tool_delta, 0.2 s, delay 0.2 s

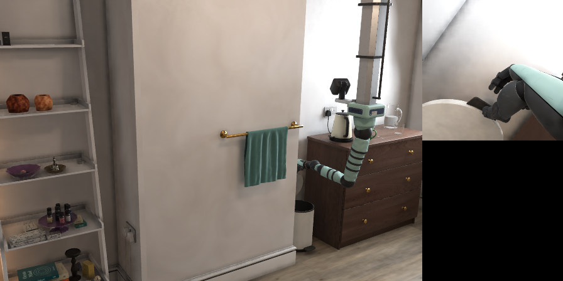R 661 1077 3324, -31 79 53, -40 -62 68, 40, tips 15 20 125, 23 75 126, 5 75 125, -11 40 65, -27 38 59. Base. Camera 1703, 0 25 97, 100 -1 0

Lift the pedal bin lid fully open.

R500548528502500500512t500490500i500502500m500502500r500500500l500500500 B500500500
